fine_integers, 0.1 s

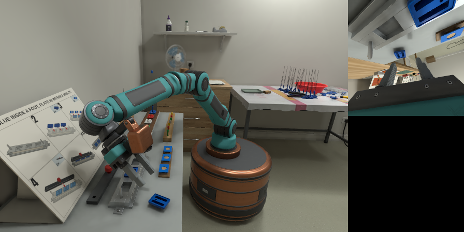R 522 861 72, -66 25 -71, -36 -93 0, 52. Base. Camera 444 1354 434, -1 -94 -33, -100 0 1
52219,86102,7173,-27317,5122,11354,5232,0,0,0

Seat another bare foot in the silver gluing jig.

50155,88683,6797,-26498,6332,11488,5231,5,-19,1
